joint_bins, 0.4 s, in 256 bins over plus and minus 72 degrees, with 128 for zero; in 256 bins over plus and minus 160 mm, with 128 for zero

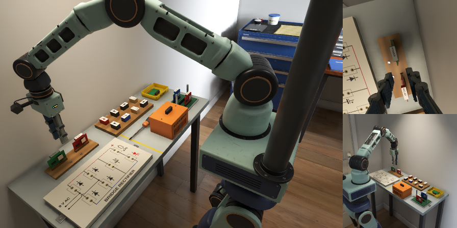R joints -23 54 4 68 -6 55 -62, 615 264 128, 6 0 -100, 100 2 6, 30. Torso joints 423. Base. Camera -75 551 655, 45 -67 -59, -85 -53 -4

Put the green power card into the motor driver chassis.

124 138 130 108 129 142 131 56 128 128 128 128
